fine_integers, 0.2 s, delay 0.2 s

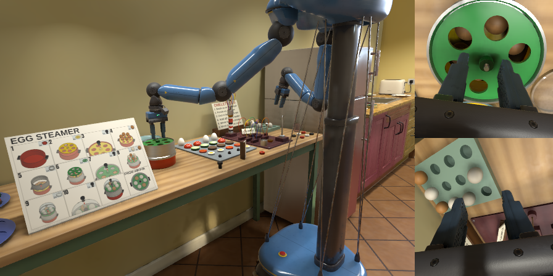R 418 -263 198, 29 -4 -96, -92 25 -29, 47. L 462 671 147, 0 1 -100, 20 98 1, 40. Base. Camera -654 1272 446, 75 -61 -25, -64 -77 -5
41806,-26307,19843,-17803,23128,-3053,4652,46194,67102,14749,3076,31224,106,3961,0,0,0

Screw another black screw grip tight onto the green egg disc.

41783,-26331,19844,-17800,23125,-3051,4652,39058,62738,15245,-5447,30938,104,3961,0,-8,-1
